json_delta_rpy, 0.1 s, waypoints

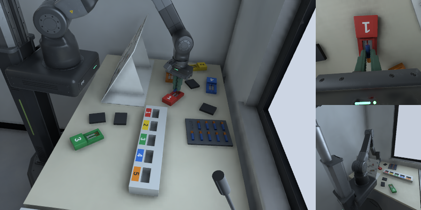R 548 83 50, 0 0 -100, -91 42 0, 9. Base. Camera 593 -806 675, -11 76 -64, 98 19 5

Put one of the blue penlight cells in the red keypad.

{"arm": {"position": {"x": -2.5, "y": 4.2, "z": -9.8}, "rotation": {"roll": 0.0, "pitch": 0.1, "yaw": -2.5}, "grip": 0.00}, "base": {"forward": -0.3, "left": 0.0, "turn_left": 0.0}}
